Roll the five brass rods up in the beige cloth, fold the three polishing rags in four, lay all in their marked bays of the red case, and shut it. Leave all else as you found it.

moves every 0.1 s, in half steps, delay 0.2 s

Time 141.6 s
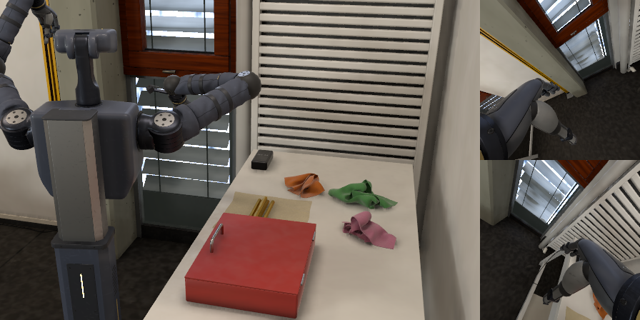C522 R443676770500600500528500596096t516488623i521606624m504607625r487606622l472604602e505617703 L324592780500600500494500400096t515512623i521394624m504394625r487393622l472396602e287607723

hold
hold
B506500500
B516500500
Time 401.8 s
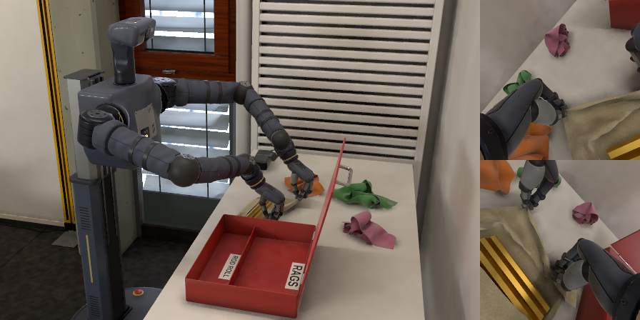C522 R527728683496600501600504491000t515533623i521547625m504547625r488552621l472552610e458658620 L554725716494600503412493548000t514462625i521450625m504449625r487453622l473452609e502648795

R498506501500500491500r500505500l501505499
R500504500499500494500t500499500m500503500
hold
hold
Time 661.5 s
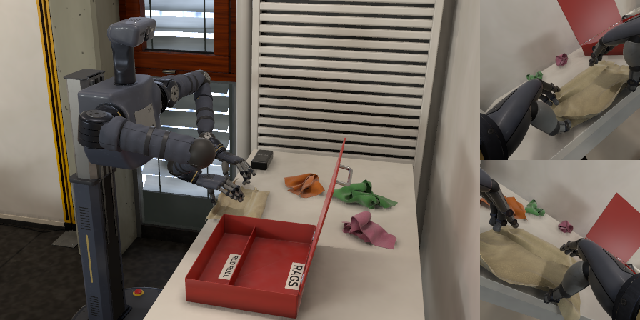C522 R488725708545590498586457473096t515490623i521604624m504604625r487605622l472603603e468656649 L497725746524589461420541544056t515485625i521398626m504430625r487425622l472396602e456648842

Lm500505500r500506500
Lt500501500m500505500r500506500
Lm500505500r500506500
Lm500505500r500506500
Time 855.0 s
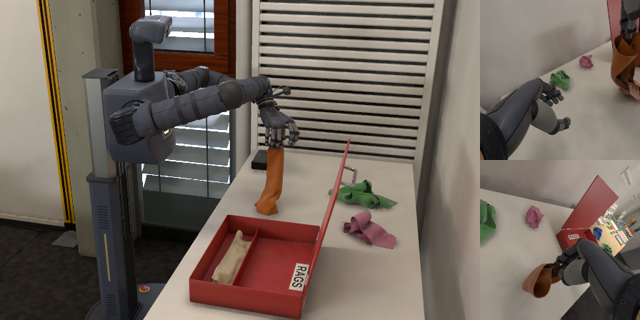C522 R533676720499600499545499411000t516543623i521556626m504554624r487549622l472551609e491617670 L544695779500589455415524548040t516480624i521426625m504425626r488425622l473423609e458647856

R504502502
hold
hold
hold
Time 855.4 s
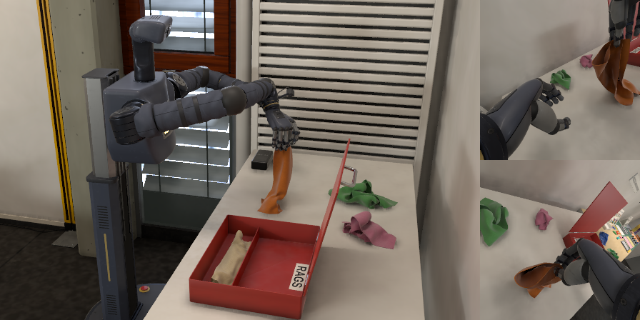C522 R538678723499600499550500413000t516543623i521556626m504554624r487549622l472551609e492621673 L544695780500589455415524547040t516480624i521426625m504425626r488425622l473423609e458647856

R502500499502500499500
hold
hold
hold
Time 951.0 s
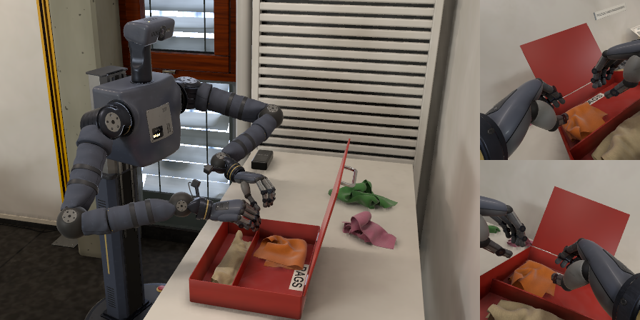C522 R507703623563575521578441477020t515529625i521564626m504564625r487565622l472567609e380692605 L516701651535576445429560538020t515471624i521436626m504436625r488435622l472433609e528659749

B500500537
R502500503 L502500503 B500500549
B500500559
R502498503 L500500504 B500500566
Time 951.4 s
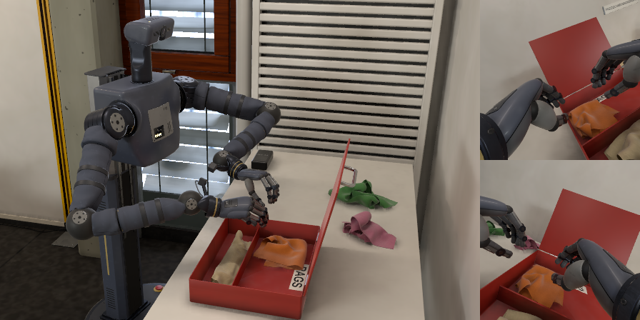C522 R515703631561575526579441483020t515529625i521564626m504564625r487565622l472567609e387692604 L521701659539576448427560532020t515471624i521436626m504436625r488435622l472433609e526659757

B500500570
B500500571
B500500567
R500500500 B500500560
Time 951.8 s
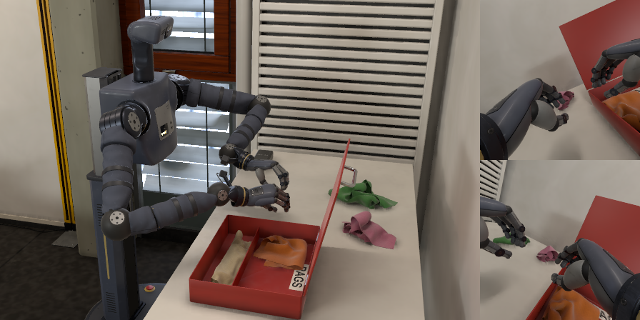C522 R532702656554575538581441500020t515529625i521564626m504564625r487565622l472567609e411692603 L532701685549576457422560517020t515471624i521436626m504436625r488435622l472433609e518659780

B500500550
B500500539
R498500497 L500498496 B500500525
hold
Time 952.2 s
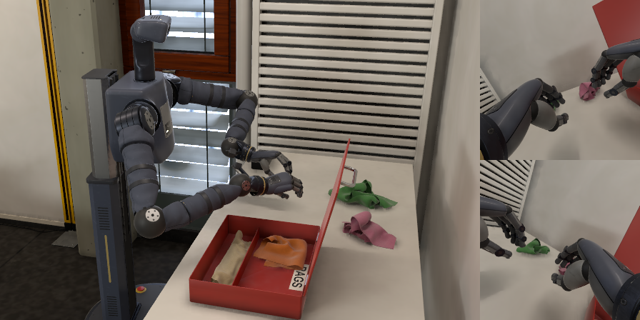C522 R542703680547575547580442514020t515529625i521564626m504564625r487565622l472567609e434692607 L538701708555576466420560503020t515471624i521436626m504436625r488435622l472433609e506659801

R498500497 L500500496
hold
hold
hold
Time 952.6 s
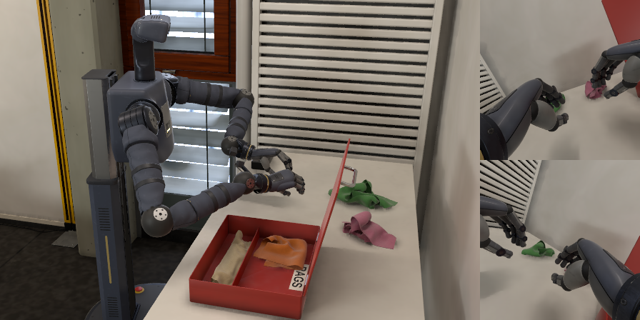C522 R543703683545575548579441516020t515529625i521564626m504564625r487565622l472567609e439692608 L538701711556576467420560500020t515471624i521436626m504436625r488435622l472433609e502659805

R500500500
hold
hold
hold
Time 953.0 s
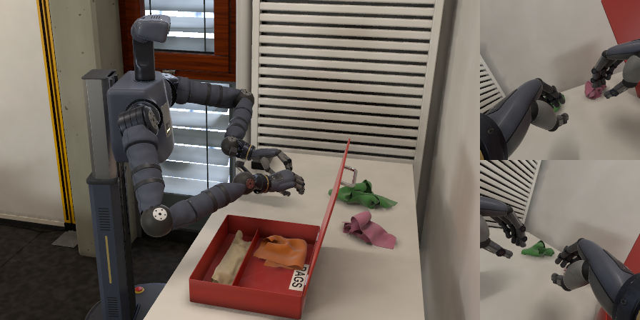C522 R543703683545575548579441516020t515529625i521564626m504564625r487565622l472567609e439692608 L538701711556576467420560500020t515471624i521436626m504436625r488435622l472433609e503659804

hold
R499492505501500497500t500497500i500503500m500504500r500504500l500503500 L502498520501504502500
R496482509t500490500i500510500m500510500r500510500l500510500 L505494541502510503500
R493472516502502496500 L506490563502518503500e472462585
R491464521505502493500 L509488580501522506500e457452605
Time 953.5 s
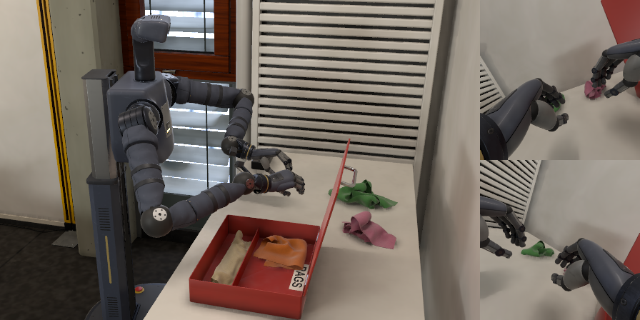C522 R543702683546574548579441516021t515529625i521565626m504565625r487565622l472568609e439692608 L538701713556576467420559502020t515471624i521436626m504436625r488435622l472433609e502658806

R491464524504502491500 L510488586502524508500e442452609
R491464524502502492500 L510488586504524507500e434452602
R491464521503500494500 L510488586504524507500e426460593
R493464520505500493500 L510488586504524507500e424464580
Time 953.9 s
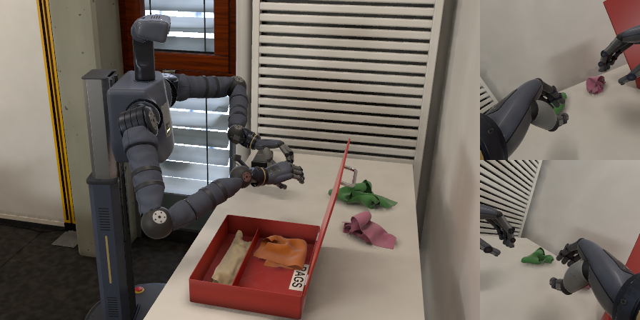C522 R542695687550571550576437514040t515519625i521574626m504574625r487575622l472577609e439696611 L540699728547579461418556515020t515471624i521436626m504436625r488435622l472433609e493649828

R491462521504502491500 L510486586502522508500e424468569
R490462522504502491500e501510513 L512486585502522508500e429468557
R491464521505502493500e504524532 L509488585504524507500e437470543
R493466520503500494500e502536545 L510490582504524507500e447470533
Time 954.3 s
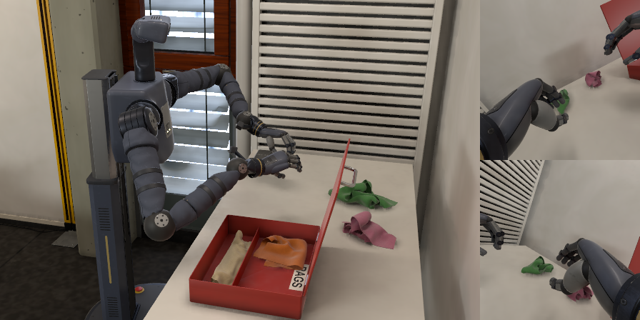C522 R540687692555566551572432511040t515519625i521574626m504574625r487575622l472577609e440699615 L542696747535582456420551531020t515471624i521436626m504436625r488435622l472433609e477641846

R494472517503500494500e504526535 L510490566501518506500
R495478512 L506492547500514504500
R499490505 L501496522
L500498504
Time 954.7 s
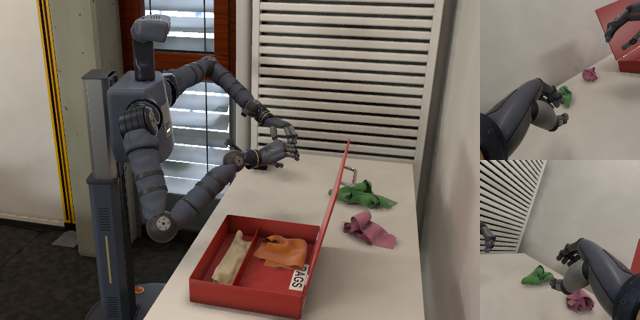C522 R539679697558562552569428509040t515519625i521574626m504574625r487575622l472577609e440705622 L544694765524585453424547544020t515471624i521436626m504436625r488435622l472433609e465635853

hold
hold
hold
L500500500
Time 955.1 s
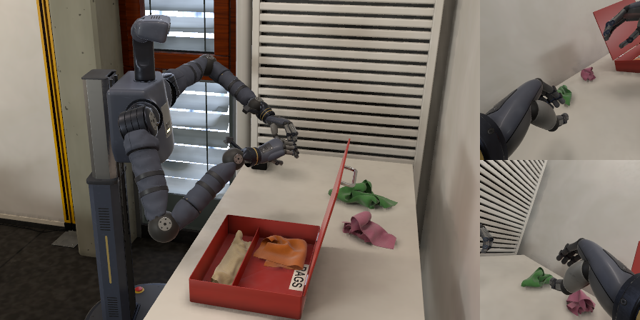C522 R538678697559561553568427508040t515519625i521574626m504574625r487575622l472577609e441705623 L544694768522585452425546547020t515471624i521436626m504436625r488435622l472433609e464634854

hold
L501502497
hold
hold
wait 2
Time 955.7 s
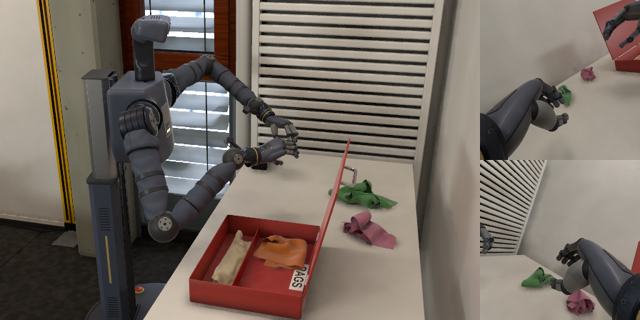C522 R538678697559562553568427509040t515519625i521574626m504574625r487575622l472577609e441705623 L544694767522585452425546547020t515471624i521436626m504436625r488435622l472433609e464634854

R498498501502500499500
R497496506507498500500
R495492512515496505500
R492488518523492508500e505496497
R491482524529488511500e506492494
R488478528537486516500e508494498 L500500500
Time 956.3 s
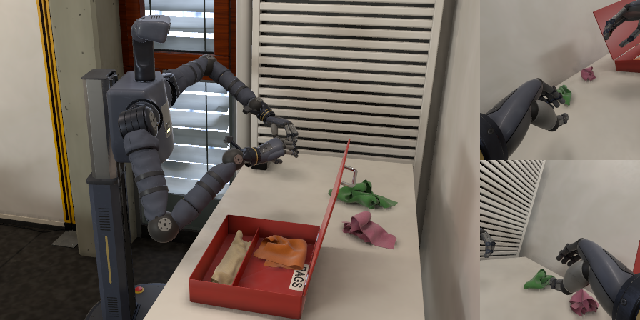C522 R538677699557559557569428505040t515519625i521574626m504574625r487575622l472577609e441706624 L544694767522585452425546547020t515471624i521436626m504436625r488435622l472433609e464634854

R486472531545484518500e509496500
R482466533552480523500e509496500
R481460532557478527500e511496499
R479454528564476530500e512494498
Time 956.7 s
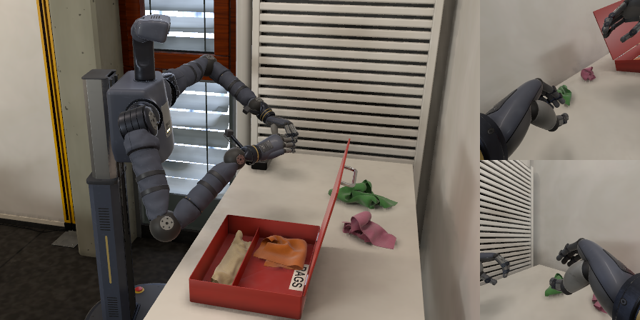C522 R535672706544546577577436494040t515519625i521574626m504574625r487575622l472577609e443704623 L544694767522585452425546547020t515471624i521436626m504436625r488435622l472433609e464634854

R481448523569472536500e512494498
R483442514574470541500e513492499
R486438508577468546500e515492498
R492438498580466551500e517490497
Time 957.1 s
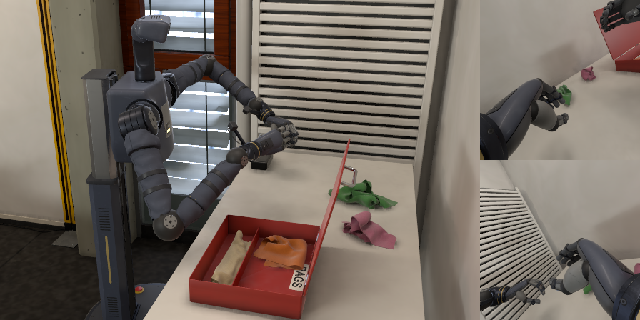C522 R530660713520510597591462485040t515519625i521574626m504574625r487575622l472577609e445703623 L544694767522585452425546547020t515471624i521436626m504436625r488435622l472433609e464634854

R499438487585464555500e517490497
R509442476587462559500e515490498
R518446467589460562500e517490497
R527456459592458565500e517488497
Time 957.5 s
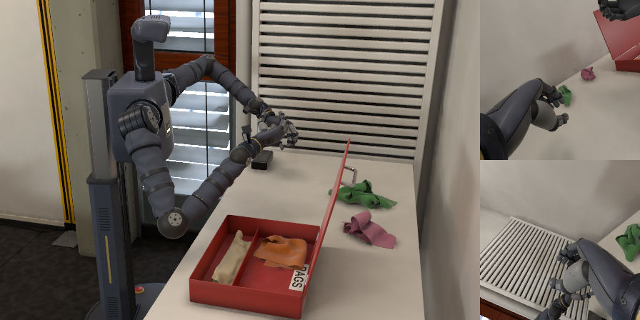C522 R527644712503454589600506500040t515519625i521574626m504574625r487575622l472577609e449702622 L544694767522585452425546547020t515471624i521436626m504436625r488435622l472433609e464634854

R538468453594458564500e517490497
R550482446597456569500e518488499
R554496446596456567500e517488497
R558512448597460564500e517488497
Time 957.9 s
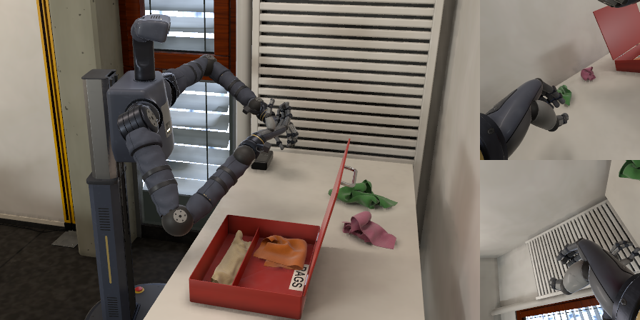C522 R533632702515410541582535546040t515519625i521574626m504574625r487575622l472577609e453699622 L544694767522585452425546547020t515471624i521436626m504436625r488435622l472433609e464634854

R561526454597462564500e518488499
R561538458598464562500e518488499
R557550463597468560500e515488498
R551558468596472558500e515486498
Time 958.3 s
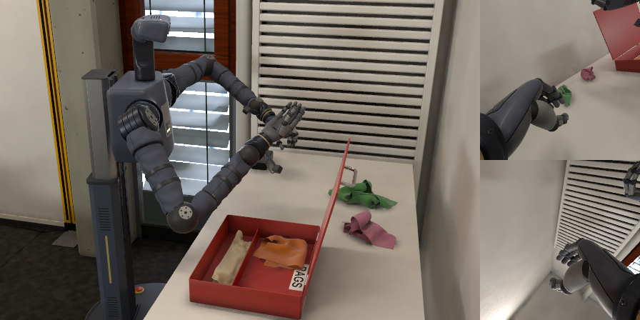C522 R548635688557419485545515588040t515519625i521574626m504574625r487575622l472577609e456696622 L544694767522585452425546547020t515471624i521436626m504436625r488435622l472433609e464634854

R546566476595478557500e515486498
R538570483591482554500e515486498
R531572489586488550500e514488497
R525570491582494547500e513488499
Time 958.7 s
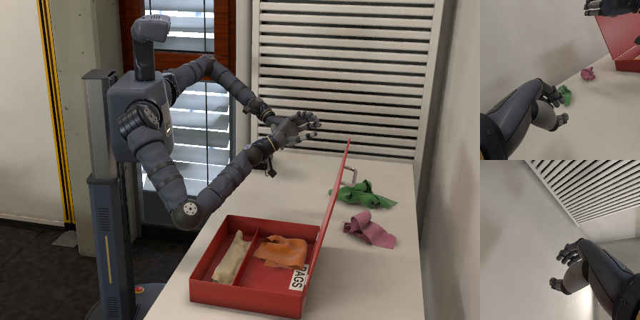C522 R561649680588475459530463588040t515519625i521574626m504574625r487575622l472577609e460694621 L544694767522585452425546547020t515471624i521436626m504436625r488435622l472433609e464634854

R518568495578498543500e512488498
R511564499573502539500e512488498
R506562499566506538500e511490499
R503556501559508535500e509490500
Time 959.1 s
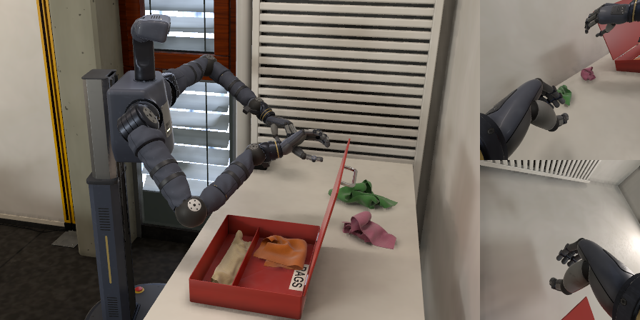C522 R567667678589532468545429554040t515519625i521574626m504574625r487575622l472577609e463691621 L544694767522585452425546547020t515471624i521436626m504436625r488435622l472433609e464634854

R498550504552510530500e509490500
R497542502545510527500e508492498
R496536500539510524500e506494499
R494532501533510521500e506494499
